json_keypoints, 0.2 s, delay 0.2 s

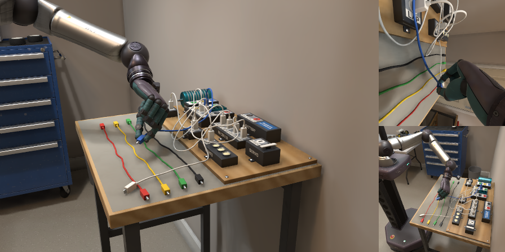R 469 -63 878, -54 -39 -75, 59 -81 0, 0, tips 12 37 124, 17 59 126, 7 45 63, -10 43 56, -22 42 51. Base. Camera 265 -842 1190, 36 87 -34, 92 -39 -2
{"arm": {"points": [533.5, -16.4, 968.1, 463.1, -55.1, 878.4, 474.9, -71.2, 878.4], "thumb": [12.3, 37.3, 124.3], "index": [16.9, 58.6, 126.2], "middle": [6.7, 45.1, 62.6], "ring": [-9.8, 42.7, 55.7], "little": [-22.0, 41.8, 50.8]}, "base": [0.0, 0.0, 0.000]}

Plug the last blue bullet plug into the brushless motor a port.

{"arm": {"points": [548.1, 54.9, 1034.0, 505.2, 28.8, 924.5, 519.0, 14.3, 924.5], "thumb": [16.0, 48.8, 120.9], "index": [18.3, 44.9, 121.3], "middle": [6.7, 45.2, 62.6], "ring": [-9.9, 42.8, 55.6], "little": [-21.5, 41.4, 51.3]}}
